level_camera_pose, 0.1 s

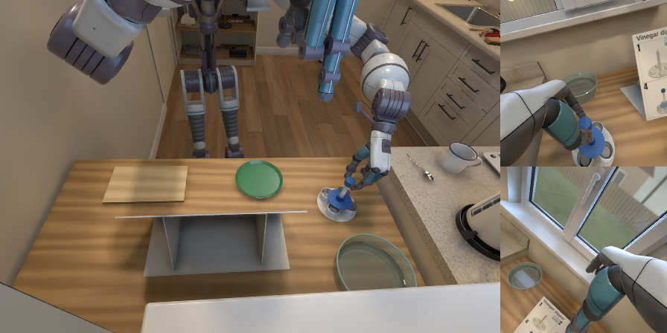R 81 159 330, 0 100 0, 28 0 -96, 83, tips 21 -14 152, 22 125 154, 9 55 93. L 362 616 488, -33 94 -6, -18 0 98, 13, tips 22 -34 153, 23 -79 155, 9 -56 78. Base. Camera 761, 5 76 65, 100 -6 0
R520540333500600500528500404083t500500500i500500500m500500500 L591654372467594494482500598013t500500500i500500500m500500500 B500500500

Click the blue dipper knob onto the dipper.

R520540332i500504498m500500499 L591654372467594494482500598000t503475492i504526491
